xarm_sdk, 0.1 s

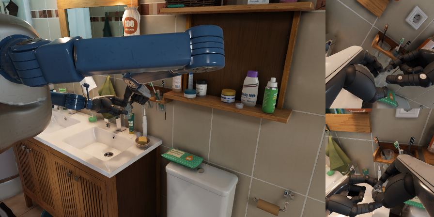R 598 -100 1159, -1 58 -82, 100 1 -1, 7, tips 22 47 177, 22 88 178, 10 64 89, -14 61 80, -31 60 72. L 596 -89 1116, 32 -89 -34, -94 -34 1, 38, tips 21 -36 177, 34 -95 178, 9 -95 178, -14 -58 94, -30 -55 84. Camera -259 -927 1544, 77 54 -33, 58 -82 1
right.set_servo_cartesian([597.7, -99.8, 1159.4, -179.6, -35.2, 90.1])
right.set_gripper_position(45)
right.move_thumb(21.6, 47.3, 176.6)
right.move_index(21.8, 87.6, 178.0)
right.move_middle(9.5, 64.1, 89.0)
right.move_ring(-14.4, 61.0, 79.5)
right.move_little(-31.5, 59.8, 72.2)
left.set_servo_cartesian([596.5, -88.9, 1116.4, 179.1, -70.1, -69.4])
left.set_gripper_position(237)
left.move_thumb(20.9, -36.1, 177.0)
left.move_index(33.6, -95.4, 178.3)
left.move_middle(8.7, -95.4, 178.2)
left.move_ring(-14.1, -57.6, 93.8)
left.move_little(-30.3, -55.4, 84.3)

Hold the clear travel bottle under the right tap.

right.set_servo_cartesian([597.7, -99.8, 1159.4, -179.6, -35.2, 90.0])
right.set_gripper_position(0)
right.move_thumb(23.5, 59.1, 173.5)
right.move_index(23.4, 76.0, 174.8)
right.move_middle(9.5, 64.1, 88.9)
right.move_ring(-14.9, 60.8, 78.9)
right.move_little(-30.9, 59.7, 72.2)
left.set_servo_cartesian([596.6, -88.8, 1116.6, 179.2, -70.2, -69.4])
left.set_gripper_position(124)
left.move_thumb(23.4, -57.5, 170.9)
left.move_index(32.5, -86.6, 175.2)
left.move_middle(8.7, -86.6, 174.2)
left.move_ring(-14.1, -57.6, 90.5)
left.move_little(-29.3, -56.5, 80.2)
